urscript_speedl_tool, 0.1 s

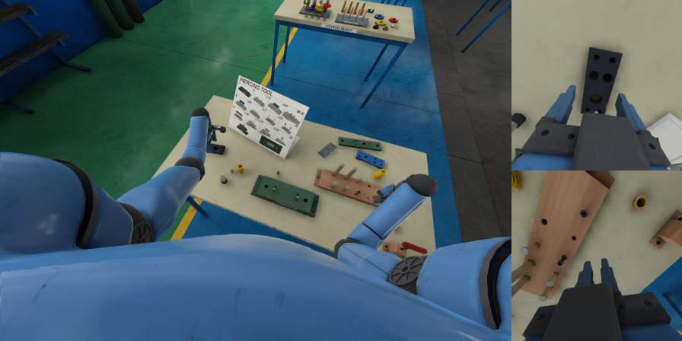R 531 730 216, 0 100 0, 35 0 -94, 18. L -251 787 584, 0 100 0, 21 0 98, 76. Base. Camera 831, 0 88 47, 100 0 0

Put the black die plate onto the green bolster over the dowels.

speedl(in_tool([0.000, 0.000, 0.000, 0.00, 0.00, 0.00]), a=5) # right
rq_move(205) # right
speedl(in_tool([0.026, 0.011, 0.072, 0.00, 0.00, -0.04]), a=5) # left
rq_move(49) # left
set_base([0.000, 0.000, 0.00])
